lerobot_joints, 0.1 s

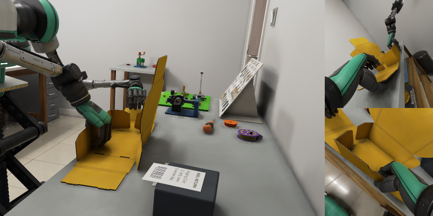R joints 96 40 -112 114 50 -53 80, 453 -40 17, -18 10 -98, 96 24 -15, 0, tips 19 42 123, 24 54 124, 4 53 123, -12 51 120, -28 55 109. L joints 11 28 11 90 105 -80 -82, 472 230 48, 24 -62 -74, -25 70 -67, 61, tips 15 -8 125, 21 -84 125, 4 -84 125, -12 -85 121, -27 -87 109. Torso joints 212. Base. Camera 818 -752 344, -21 94 -26, 97 24 8
{"right_j1.pos": 96.4, "right_j2.pos": 40.1, "right_j3.pos": -112.3, "right_j4.pos": 114.2, "right_j5.pos": 49.8, "right_j6.pos": -52.6, "right_j7.pos": 79.8, "right_grip.pos": 0, "right_thumb_x.pos": 18.7, "right_thumb_y.pos": 42.0, "right_thumb_z.pos": 123.3, "right_index_x.pos": 24.4, "right_index_y.pos": 54.5, "right_index_z.pos": 123.9, "right_middle_x.pos": 3.9, "right_middle_y.pos": 53.0, "right_middle_z.pos": 122.8, "right_ring_x.pos": -12.1, "right_ring_y.pos": 50.6, "right_ring_z.pos": 120.0, "right_little_x.pos": -27.7, "right_little_y.pos": 55.3, "right_little_z.pos": 109.5, "left_j1.pos": 10.8, "left_j2.pos": 27.9, "left_j3.pos": 10.5, "left_j4.pos": 89.9, "left_j5.pos": 104.9, "left_j6.pos": -80.2, "left_j7.pos": -82.4, "left_grip.pos": 63, "left_thumb_x.pos": 14.9, "left_thumb_y.pos": -8.3, "left_thumb_z.pos": 124.8, "left_index_x.pos": 21.2, "left_index_y.pos": -84.1, "left_index_z.pos": 125.2, "left_middle_x.pos": 3.9, "left_middle_y.pos": -83.9, "left_middle_z.pos": 125.0, "left_ring_x.pos": -12.5, "left_ring_y.pos": -84.8, "left_ring_z.pos": 121.4, "left_little_x.pos": -27.4, "left_little_y.pos": -87.1, "left_little_z.pos": 109.2, "t1.pos": 212.1, "forward.pos": 0.0, "left.pos": 0.0, "turn_left.pos": 0.0}

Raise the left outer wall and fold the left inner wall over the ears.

{"right_j1.pos": 95.5, "right_j2.pos": 39.4, "right_j3.pos": -112.9, "right_j4.pos": 112.9, "right_j5.pos": 50.0, "right_j6.pos": -52.1, "right_j7.pos": 79.5, "right_grip.pos": 0, "right_thumb_x.pos": 20.6, "right_thumb_y.pos": 76.1, "right_thumb_z.pos": 104.2, "right_index_x.pos": 19.6, "right_index_y.pos": 38.5, "right_index_z.pos": 116.6, "right_middle_x.pos": 4.4, "right_middle_y.pos": 46.8, "right_middle_z.pos": 119.9, "right_ring_x.pos": -11.5, "right_ring_y.pos": 48.8, "right_ring_z.pos": 119.6, "right_little_x.pos": -27.6, "right_little_y.pos": 55.4, "right_little_z.pos": 109.5, "left_j1.pos": 11.1, "left_j2.pos": 27.9, "left_j3.pos": 10.3, "left_j4.pos": 89.6, "left_j5.pos": 104.8, "left_j6.pos": -80.2, "left_j7.pos": -82.2, "left_grip.pos": 61, "left_thumb_x.pos": 15.8, "left_thumb_y.pos": -9.6, "left_thumb_z.pos": 125.0, "left_index_x.pos": 21.1, "left_index_y.pos": -83.7, "left_index_z.pos": 125.2, "left_middle_x.pos": 3.9, "left_middle_y.pos": -84.0, "left_middle_z.pos": 125.0, "left_ring_x.pos": -12.4, "left_ring_y.pos": -84.7, "left_ring_z.pos": 121.4, "left_little_x.pos": -27.4, "left_little_y.pos": -87.1, "left_little_z.pos": 109.2, "t1.pos": 211.2, "forward.pos": 0.1, "left.pos": 0.2, "turn_left.pos": 0.0}
